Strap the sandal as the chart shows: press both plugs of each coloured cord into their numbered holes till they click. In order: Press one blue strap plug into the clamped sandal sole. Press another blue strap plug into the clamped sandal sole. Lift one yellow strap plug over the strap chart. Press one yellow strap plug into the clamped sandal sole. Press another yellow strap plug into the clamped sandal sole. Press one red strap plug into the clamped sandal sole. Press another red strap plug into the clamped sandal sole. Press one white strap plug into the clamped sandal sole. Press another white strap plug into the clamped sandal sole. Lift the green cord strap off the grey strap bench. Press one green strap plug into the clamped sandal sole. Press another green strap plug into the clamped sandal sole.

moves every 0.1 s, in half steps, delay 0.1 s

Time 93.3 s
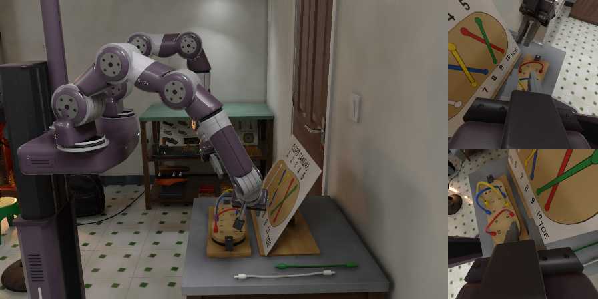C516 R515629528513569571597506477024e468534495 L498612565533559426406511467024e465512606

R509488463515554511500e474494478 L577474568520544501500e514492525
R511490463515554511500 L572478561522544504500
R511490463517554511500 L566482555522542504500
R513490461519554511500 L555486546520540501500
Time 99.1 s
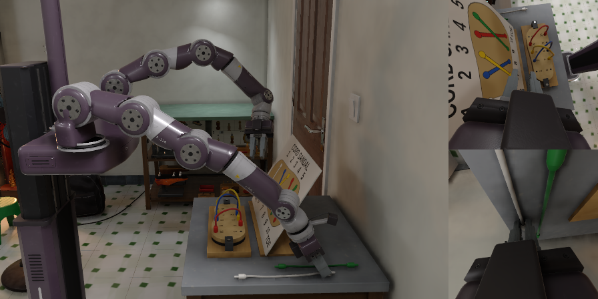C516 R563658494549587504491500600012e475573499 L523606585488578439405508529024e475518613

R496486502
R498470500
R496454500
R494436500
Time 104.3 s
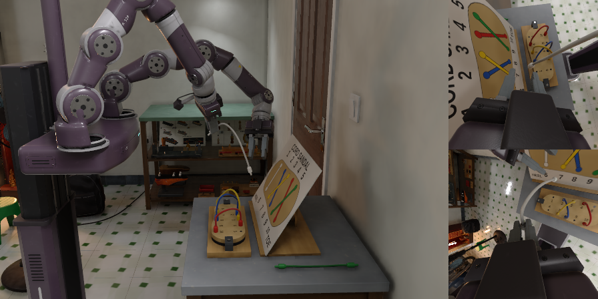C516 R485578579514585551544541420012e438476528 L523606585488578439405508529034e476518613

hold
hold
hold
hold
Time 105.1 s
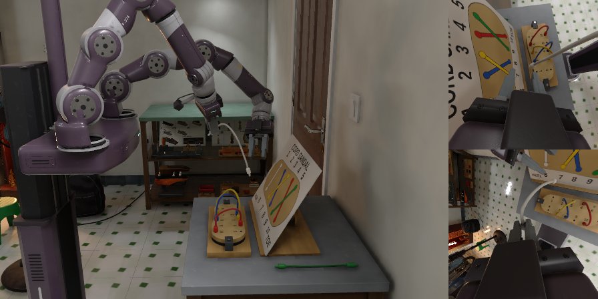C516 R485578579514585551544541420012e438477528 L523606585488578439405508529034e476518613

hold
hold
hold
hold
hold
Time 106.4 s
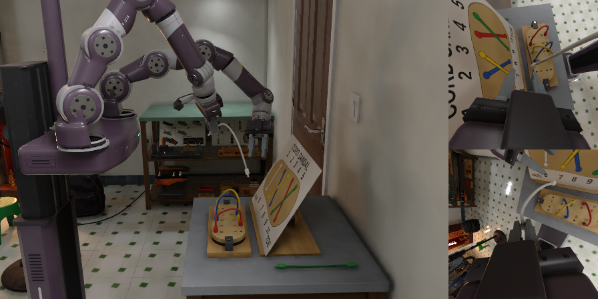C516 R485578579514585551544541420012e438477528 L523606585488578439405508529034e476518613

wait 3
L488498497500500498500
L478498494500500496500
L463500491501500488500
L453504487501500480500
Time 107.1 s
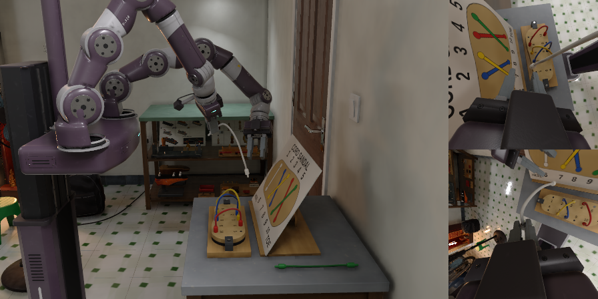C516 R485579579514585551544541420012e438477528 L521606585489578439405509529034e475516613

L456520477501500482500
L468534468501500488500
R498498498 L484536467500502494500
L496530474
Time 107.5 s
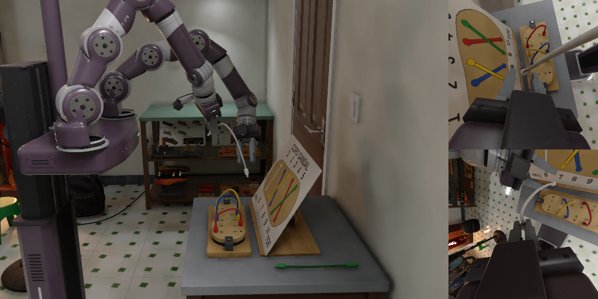C516 R485578579514585551544541420012e438477528 L513610580498579439406520529034e471510611

L497520482
L497510490
hold
hold
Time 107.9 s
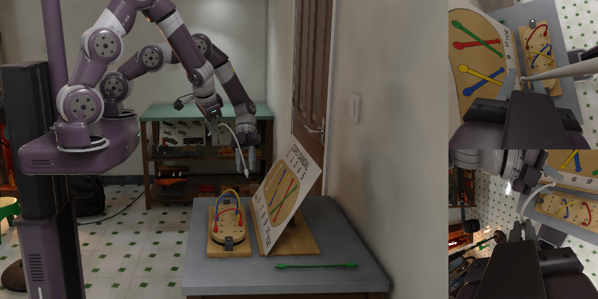C516 R485578578514585551544541420012e438476528 L513615576499579439407521529034e473513608

L498498498
hold
hold
L498498500
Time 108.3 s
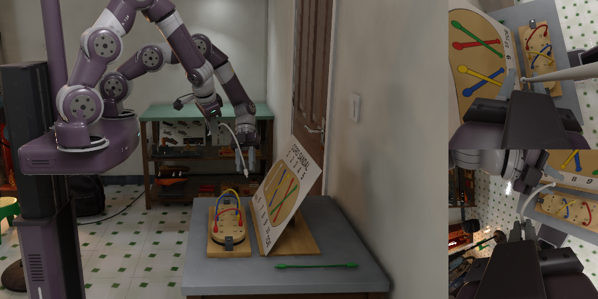C516 R485578578514585551544541420012e438476528 L513615576499579439407521529034e473513608

hold
hold
hold
L498498498500500498466
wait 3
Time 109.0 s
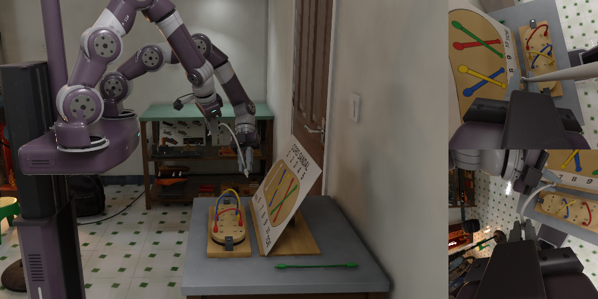C516 R485578578514585551544541420012e438476528 L513615576499579439407522529013e473513608

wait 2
R500508500500500496500 L494500500
R502518500501500490500 L492502499500500502500
R504528500502500478500 L486508501500500504500
R504534498502500468500 L482512501499500508500
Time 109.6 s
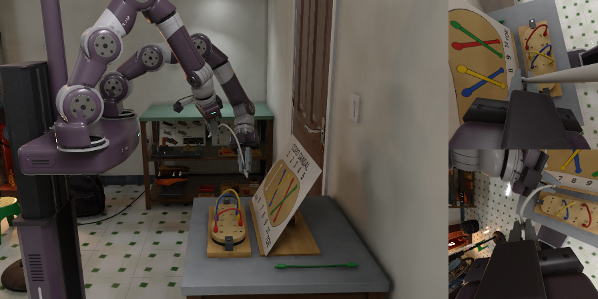C516 R485580579516584552545540420012e439477529 L512616576499579439407521529013e473513608

R500544496501502462500 L478520498501500510500
R500550494499502462500 L480524499501500512500
R500560494499502460500 L480532499501500516500
R500570494499500456500 L482540501499500518500
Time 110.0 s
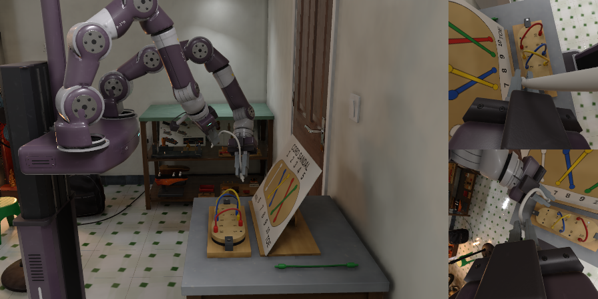C516 R486589579535577553554530421012e438484531 L508620576493579439405514529013e474516608

R503578492497502454500 L484546501499500516500
R503584492497502456500 L488548501501498514500
R500586494499502460500 L490548499501498510500
R496586496501502464500 L492546499500500506500
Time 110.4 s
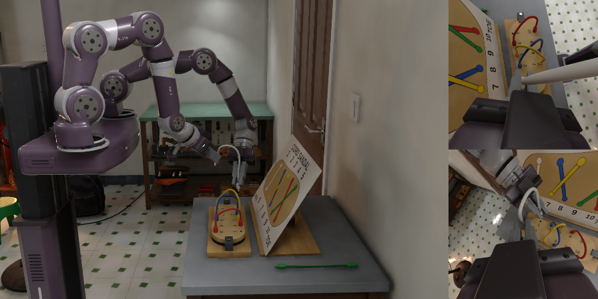C516 R487605579557563553560512421012e442502538 L505629577484577439404503529013e477526609

R494588494500500472500 L494538500
R494592496501500484500 L496530500
R496588498501500492500 L496524498
R494580498 L498520498
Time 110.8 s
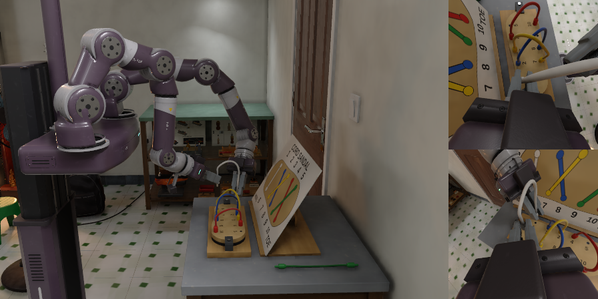C516 R487626578568551553561500421012e447531547 L504639577481577438404500529013e479536609

R494564498 L498514498
R494546498 L498510500
R496530498 L498506500
R498518498 L498504500
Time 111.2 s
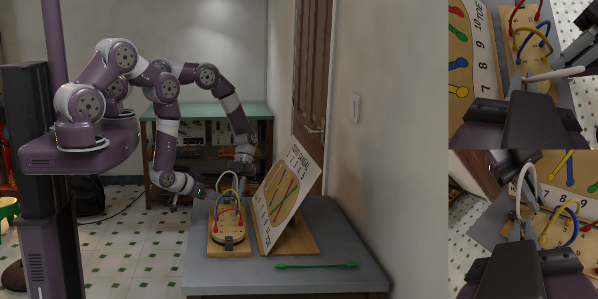C516 R487639578569550553561500421012e448542548 L504642577482577438404500529013e479538609

R498510498
R498502500 L498500498
hold
hold
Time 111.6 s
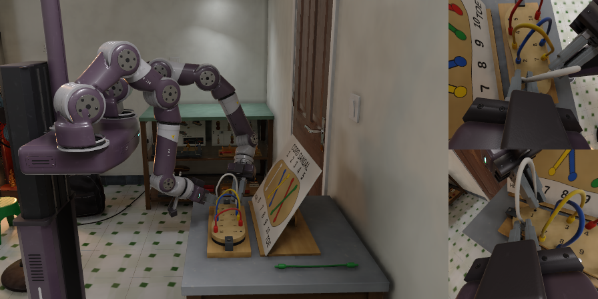C516 R487641578569550553561500421012e448543548 L504643577482577438404500529013e479539609

hold
R500500504502500500500 L496498500
R499502508502500498500
R500502506502500498500 L496498500
R500500502 L496500500
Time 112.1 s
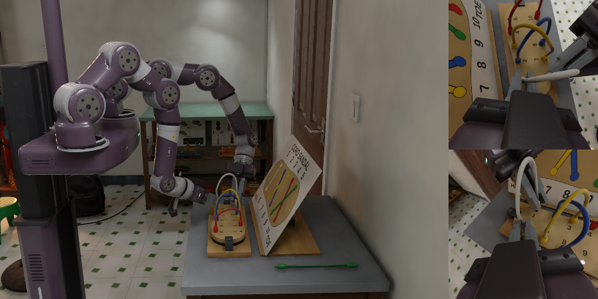C516 R487641580569549553561500421012e448544549 L504643577482577438404500529013e479539609

R498502498
R498504498 L498504498
R498506498 L498508498
R498510498 L498512498
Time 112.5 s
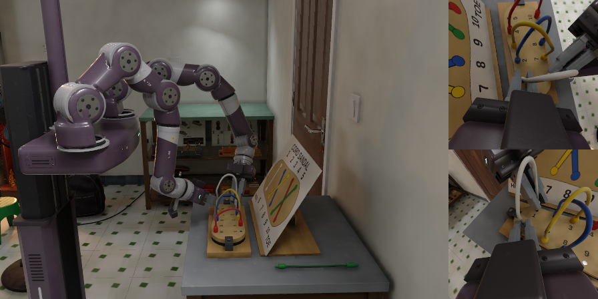C516 R487642580569549553561501421012e448545549 L504643577482577438404500529013e479539609

R498514498 L498512500
R498516500 L498514500
R498520500500500500500 L498520498
R498520500 L498522498
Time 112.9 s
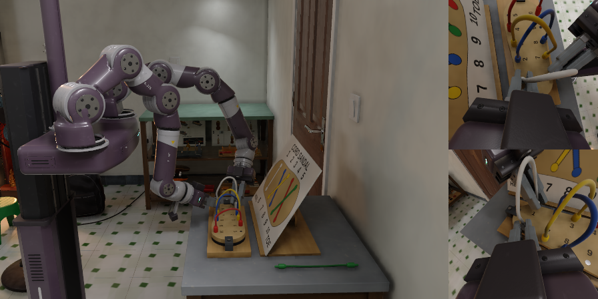C516 R487644580570548553561500420012e448548549 L504646577482577438404501529013e480542609

R498518498 L498520498
R498514498 L498512498502500502500
R498504498 L498506498
R498500498 L498502498
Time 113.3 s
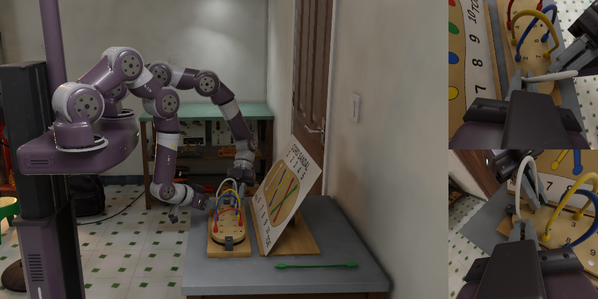C516 R487646580570547554561500420012e448551549 L504647577481577438404500529013e480544609

L498500498
hold
hold
R498500498500500500512 L498500498500500500512
hold
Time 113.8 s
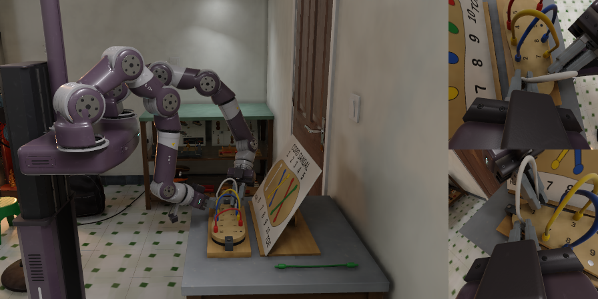C516 R487646580569548553561501421012e448550549 L504647577481577439404500529013e480544609

hold
hold
R496498500
hold
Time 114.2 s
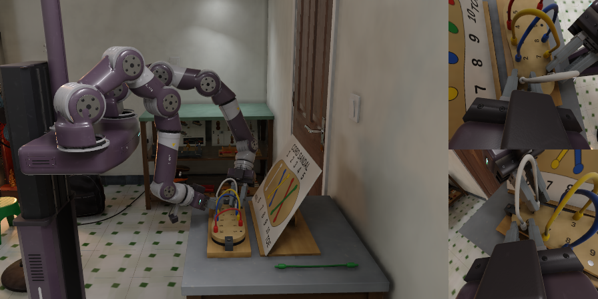C516 R488646580569548553561501421024e448550549 L504648577481577439404499529025e480544609

L498498500
hold
hold
R491494491 L499492508
R479486484 L503484518
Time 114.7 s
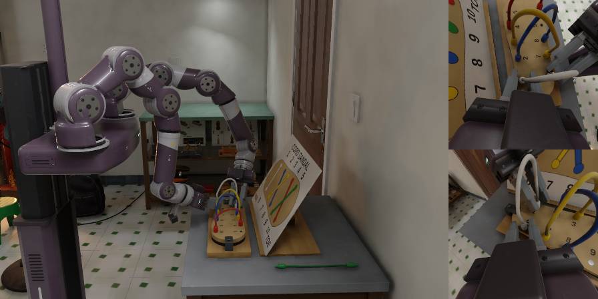C516 R487646580569548553561501421024e448550549 L504647577481577439404500529025e480544609

R460474471 L510472535
R447464456500500500500 L513466545
R454454439498502502500 L511470539
R472448422496504504500 L506480527
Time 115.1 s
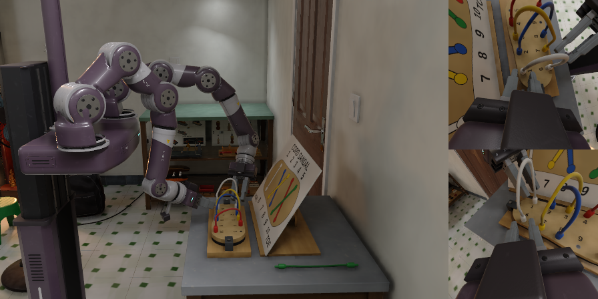C516 R479640572569549553561501421024e447543546 L506642585481577438404500529025e479540615

R493456407496504506500 L501490510
R507470396498504506500
R522484391498504506500 L500498498
R532492394498506506500
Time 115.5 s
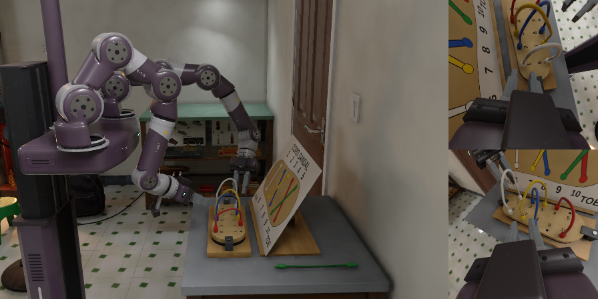C516 R478633556568553550559500419024e453536533 L507640587481577438404500529025e479539616

R541498399498504506500
R549502403498504506500
R559506406496504506500
R568510413496504506500
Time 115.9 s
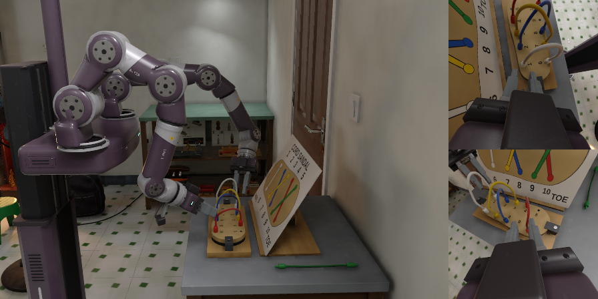C516 R486632535567557547557501418024e459532506 L507640587481577439404500529025e479539616

R576512421496504506500
R579514427496504506500
R585516436496504506500
R588518444496506506500
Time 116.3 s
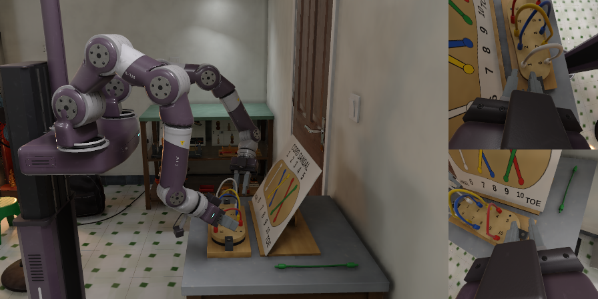C516 R502635518566561544555501416024e461532492 L507640587481577439404500529025e479539616

R594518453496506506500
R595520461496504506500
R598526469496504506500
R598530477496506506500
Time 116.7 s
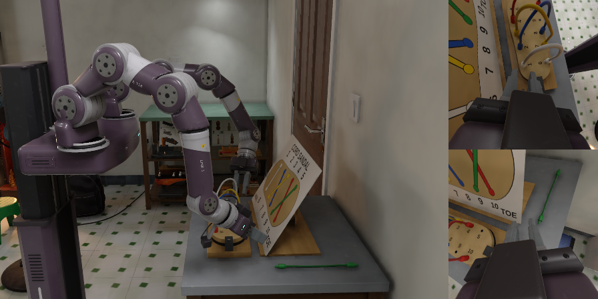C516 R522640507565565541552501415024e467536488 L507640587481577439404500529025e479539616

R589532488496506506500
R577532495496506506500
R552528502496504504500
R528520506498502502500
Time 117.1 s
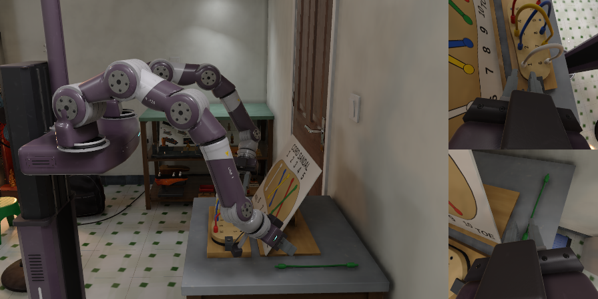C516 R541647504563569537550501413024e473547490 L507640587481577439404500529025e479539616

R510510507
hold
hold
hold
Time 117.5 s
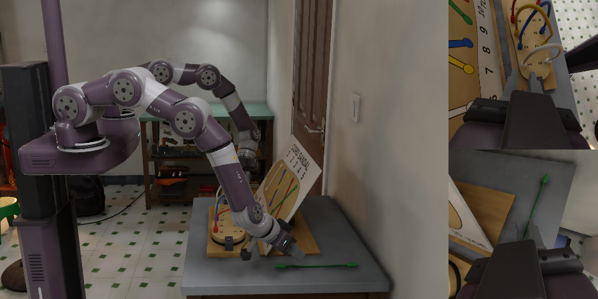C516 R545650504562570535549500413024e474551491 L507640587481577439404500529025e479539616

hold
hold
R498498504
L498498502
hold
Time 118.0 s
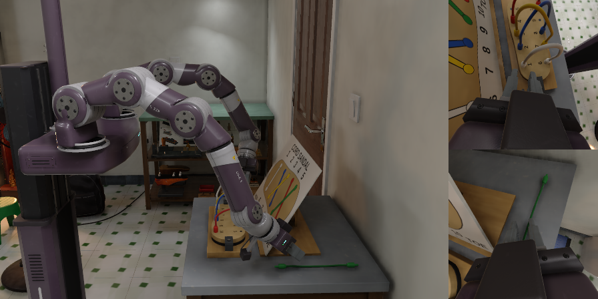C516 R545650505563570535549500413024e474551491 L507640587481577439404500529025e479539616

hold
hold
R500504500500500500504
R502510498
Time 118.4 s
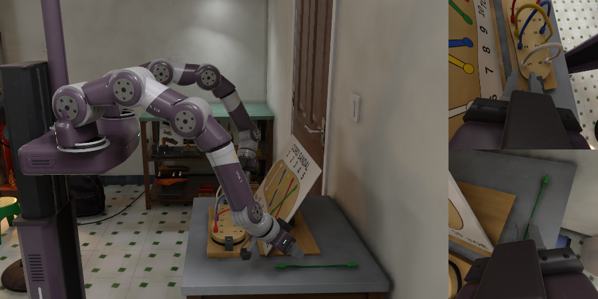C516 R546650505562570535549500413028e474551491 L507640587481577439404500529025e479539616

R502518498
R500524498500502500500
R498524498
R498520500
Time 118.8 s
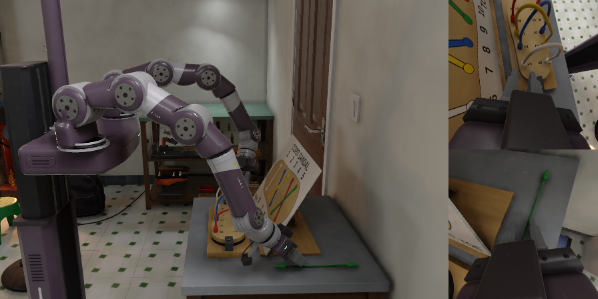C516 R546655504562570535548501413028e474555491 L507640587481577439404500529025e479539616

R498514500
R500508500
R498504500
hold
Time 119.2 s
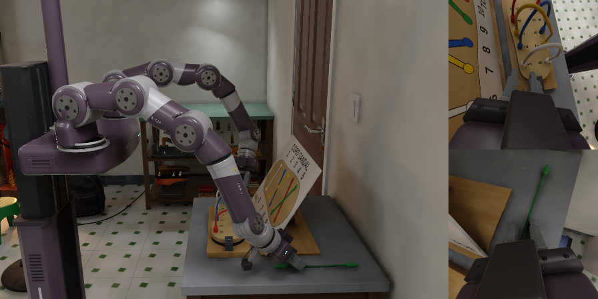C516 R546658504563570535548500412027e474559491 L507640587481577439404500529025e479539616

hold
R498500500500500500472
hold
hold
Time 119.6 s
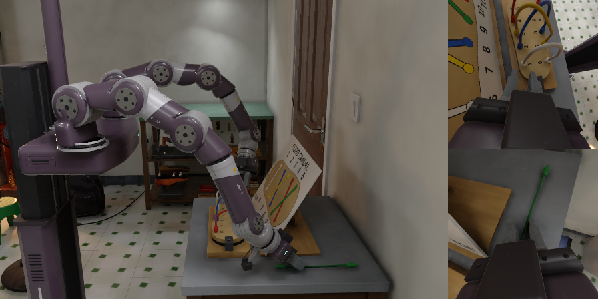C516 R547658504563569535548500412011e474559491 L507640587481577439404500529025e479539616

hold
hold
hold
hold
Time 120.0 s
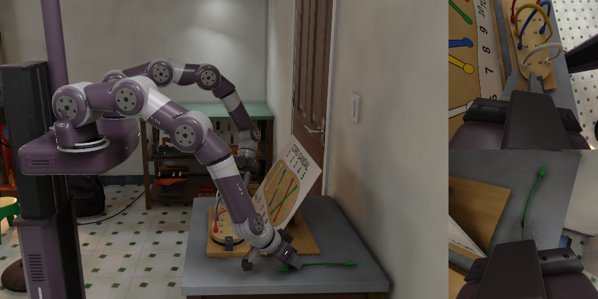C516 R547658504563569535548500412005e474559491 L507640587481577439404500529025e479539616

hold
hold
R496500504
hold
R496496504 L498498500500500500510
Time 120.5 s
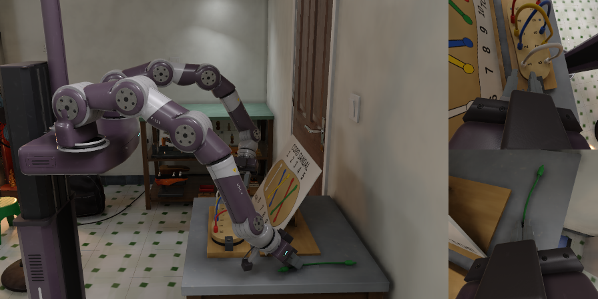C516 R547658504563569535548500412005e474559491 L507640587481577439404500529025e479539616

R496486504
R494466500
R488442493500496500500
R477424482502490498500
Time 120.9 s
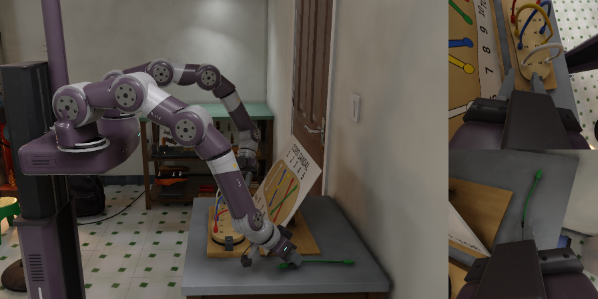C516 R546653504563570535548500412005e474556491 L507640587481577439404499529035e479539616

R464416469506480498500
R455416459508474497500
R447418452508472497500
R441422452508472497500
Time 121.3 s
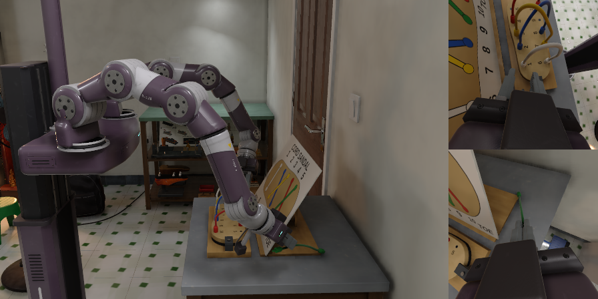C516 R539637497559567545559502420005e472540483 L507640587481577439404499529035e479539616

R435422455510470497500
R432422463510468497500 L498496502
R427422477510468497500 L498492502500498498500
R422422492510466497500 L498482500502496498500
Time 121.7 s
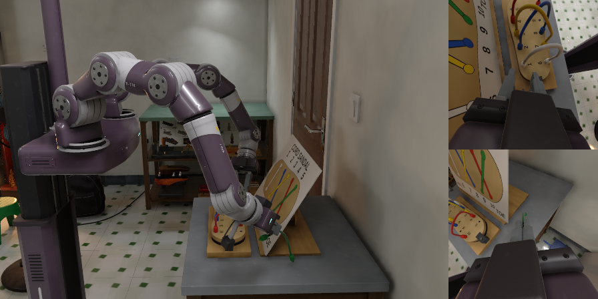C516 R526621488550563560575504433005e465528472 L507640587481577439404499529035e479539616

R419422514510464497500 L496470500502492498500
R421424534510466497500 L494458498504486498500
R428430555508470497500 L492448495506478498500
R437440566506476498500 L491438491508472499500
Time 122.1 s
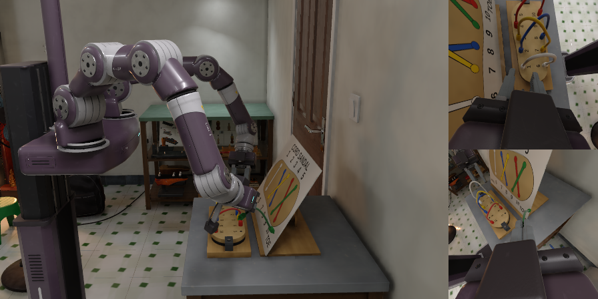C516 R510606491537557573587506452005e459516468 L507633586487578439402500521035e478531616

R447450570506484498500 L487434489508468497500
R461458565504488498500 L483432487508468497500
R474466552504486498500 L479432482510468497500
R487470541506480498500 L477434480510468499500
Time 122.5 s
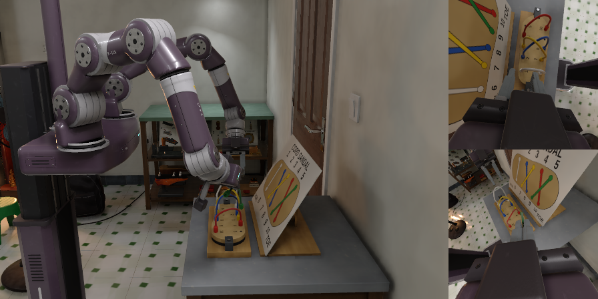C516 R500597505529555578592506462005e455506474 L504620584503582443400502498035e472513613

R495466538508476497500 L475436478508468499500
R499456542508472497500 L474438476508470497500
R500440556510466495500 L472440474510470497500
R499430566510462495500 L470442476510468499500
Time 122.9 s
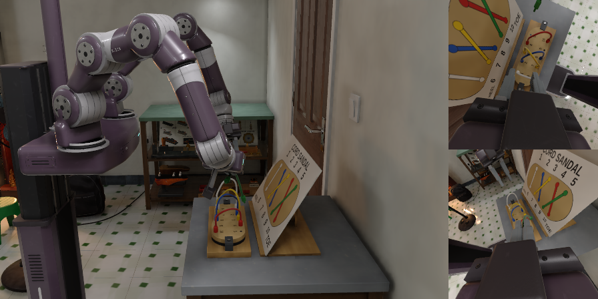C516 R499589513515551585598506479005e457503479 L500607579517586452403505475035e461497607

R499426570512462495500 L470444476508468499500
R497432564512464495500 L470448476508468497500
R498444552512468495500 L472452474508468497500
R499460536510472497500 L472458474508468497500
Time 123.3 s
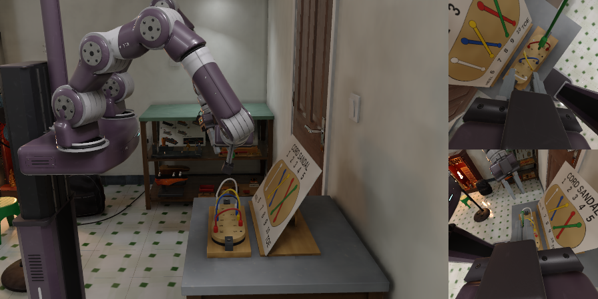C516 R499575527493544589600503506005e459499487 L494596574529588464412510453035e447484599

R498474522508478499500 L472462474510470497500
R499484514506484498500 L470466474508472499500
R497490508504490498500 L466468471506476498500
R498494506502494498500 L466478471504484498500
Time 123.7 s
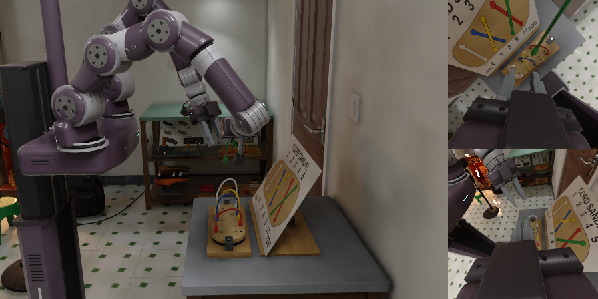C516 R499570531480540590598501521005e462501491 L488588568537590477425515436035e433477593

L470496474
L477510482
L487514491
L494512498
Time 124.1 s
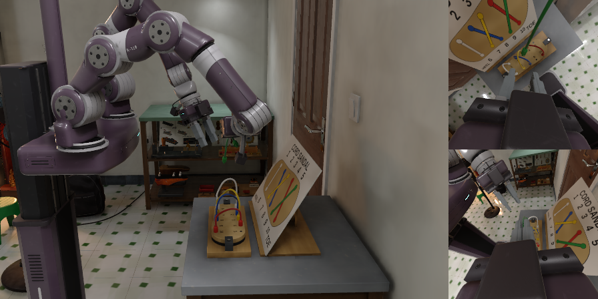C516 R499570531479539589597500523005e463501491 L483587563539590480428517432035e426477591

hold
hold
hold
hold
L502498496
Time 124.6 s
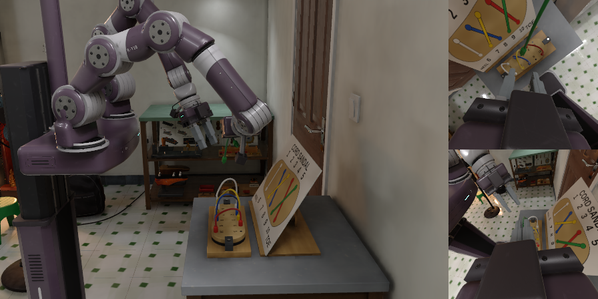C516 R499570531479539589597500523005e463501491 L483589563539590480428516433035e426479591

L509496489502500500500
L520494479510500503500
L526492472516500503500
L532496468524500504500
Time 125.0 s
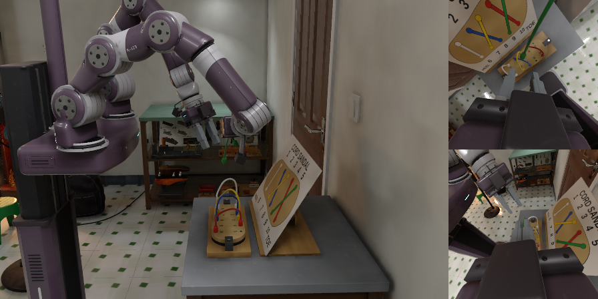C516 R499570531479540589597500523005e463501491 L486588560538591484428518433035e429477588

L532500468532500504500
L528514474530500504500
L525530482518500503500
L523540492508500501500
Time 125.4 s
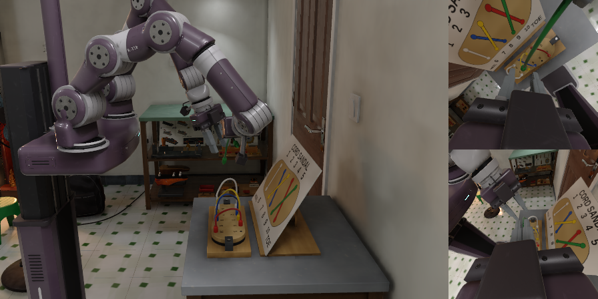C516 R499570531479539589597500523005e463501491 L493591553534594503427528438035e440480575

L518538499
L512526503
L506516504
L502508502
